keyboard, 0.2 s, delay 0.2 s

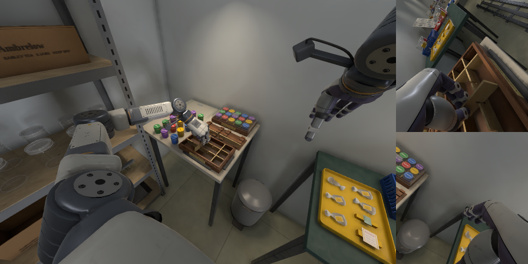R 301 208 275, 0 100 0, 64 0 77, 96, tips 15 -12 123, 21 106 124, 4 106 125, -13 107 122, -28 104 102. L 27 490 501, 27 95 14, -77 13 63, 0, tips 14 -41 123, 24 -53 125, 6 -54 126, -9 -40 59, -18 -34 61. Base. Camera 544, 0 65 76, 100 0 0

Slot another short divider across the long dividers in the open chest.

L> a1 r2
